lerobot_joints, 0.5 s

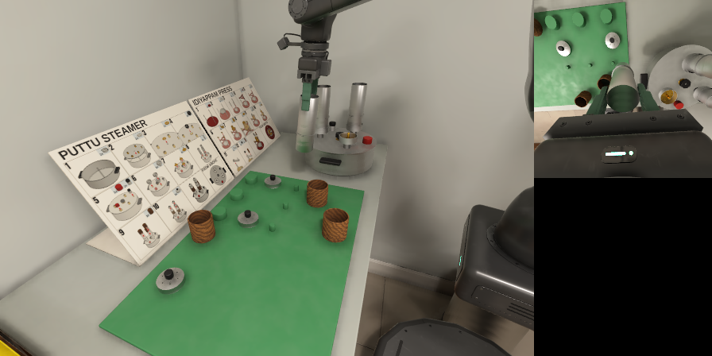R joints -1 33 71 1 72 -13, 605 -53 273, 6 2 -100, 23 -97 -1, 52. Torso joints 457. Base. Camera 254 604 468, 53 -68 -50, -80 -59 -4
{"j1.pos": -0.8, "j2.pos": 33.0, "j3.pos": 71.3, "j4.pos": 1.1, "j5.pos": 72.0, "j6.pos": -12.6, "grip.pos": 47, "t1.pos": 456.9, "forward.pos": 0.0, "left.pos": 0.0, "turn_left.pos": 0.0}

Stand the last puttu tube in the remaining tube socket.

{"j1.pos": 11.9, "j2.pos": 28.3, "j3.pos": 73.3, "j4.pos": 2.2, "j5.pos": 73.9, "j6.pos": -25.6, "grip.pos": 38, "t1.pos": 457.0, "forward.pos": 0.0, "left.pos": -0.1, "turn_left.pos": 0.0}
